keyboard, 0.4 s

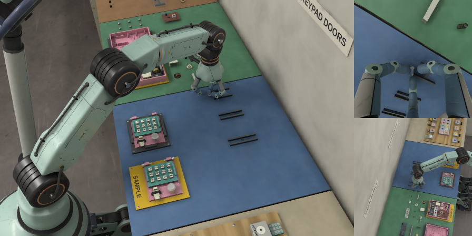R 62 918 946, 0 100 1, 97 0 23, 22, tips 0 -19 132, 16 9 133, -16 9 132. Base. Camera 936, -5 74 67, 100 6 0

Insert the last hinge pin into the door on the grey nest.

> f1 x9 thumb 0 5 0 index -6 -3 0 middle 4 -2 0
